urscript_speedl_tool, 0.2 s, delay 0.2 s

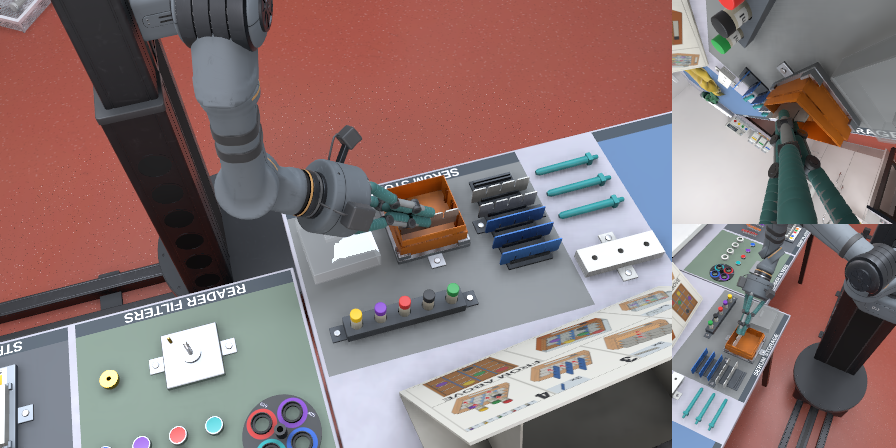R 80 857 565, 78 60 20, -58 80 -15, 2. Camera 924, -5 84 54, 100 6 0

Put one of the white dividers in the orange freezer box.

speedl(in_tool([0.000, 0.020, 0.015, 0.00, 0.00, 0.00]), a=5)
rq_move(255)
